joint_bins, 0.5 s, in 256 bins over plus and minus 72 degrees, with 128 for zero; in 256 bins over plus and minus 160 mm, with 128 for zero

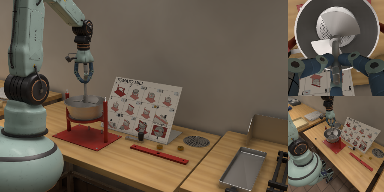R joints -8 -7 122 -2 55 -42, 329 44 301, 2 0 -100, 63 77 1, 8, tips 0 -12 145, 10 6 146, -10 6 146. Torso joints 259. Base. Camera -696 -895 616, 83 49 -27, 51 -86 3

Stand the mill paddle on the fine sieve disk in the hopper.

128 133 133 128 118 128 19 128 128 128 128 128 128 128 128 128 128 128 128 128
